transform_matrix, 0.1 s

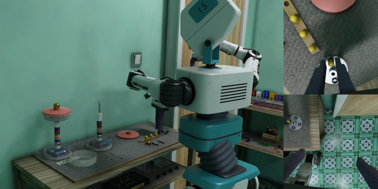R 420 -320 316, 0 0 -100, 0 -100 0, 128. L 486 -73 44, 0 0 -100, 98 -19 0, 22. Base. Camera -855 1059 621, 78 -58 -21, -59 -81 3
right matrix: 1.000 0.000 0.001 0.420 0.000 -1.000 0.002 -0.320 0.001 -0.002 -1.000 0.316; gripper: 0.128
left matrix: 0.189 0.982 0.002 0.486 0.982 -0.189 -0.001 -0.073 -0.001 0.002 -1.000 0.044; gripper: 0.022
base: 0.000 0.000 0.000

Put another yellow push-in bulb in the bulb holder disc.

right matrix: 1.000 0.000 0.001 0.420 0.000 -1.000 0.002 -0.320 0.001 -0.002 -1.000 0.317
left matrix: 0.316 0.949 0.002 0.479 0.949 -0.316 -0.002 -0.055 -0.001 0.002 -1.000 0.063
